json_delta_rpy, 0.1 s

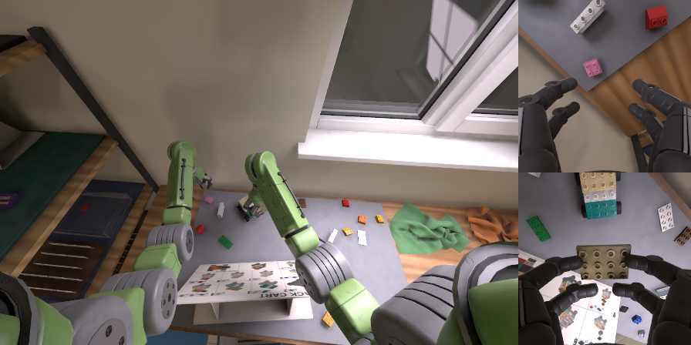R 464 -38 186, -4 -4 -100, 49 -87 1, 47, tips 18 -32 131, 18 31 131, -18 17 126, -18 -16 127. L 600 245 133, 3 3 -100, -67 74 0, 70, tips 19 43 145, 18 -43 145, -18 -43 145, -18 42 145. Base. Camera 108 -3 875, 61 -3 -79, -5 -100 0

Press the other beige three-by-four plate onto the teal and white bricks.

{"right": {"position": {"x": 16.8, "y": 9.3, "z": -18.8}, "rotation": {"roll": -0.1, "pitch": 0.2, "yaw": 1.0}, "grip": 0.26}, "left": {"grip": 0.56}}
